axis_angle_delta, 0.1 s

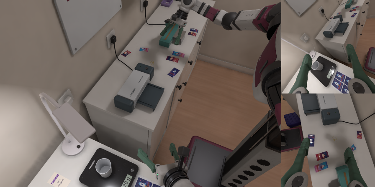R 532 -280 182, 22 50 -84, 90 -44 -3, 100. L 339 386 238, 65 -61 -46, -75 -63 -22, 100. Camera 279 647 876, 26 -56 -78, -91 -42 0

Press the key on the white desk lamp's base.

right gripper: 6.0
left gripper: 6.0
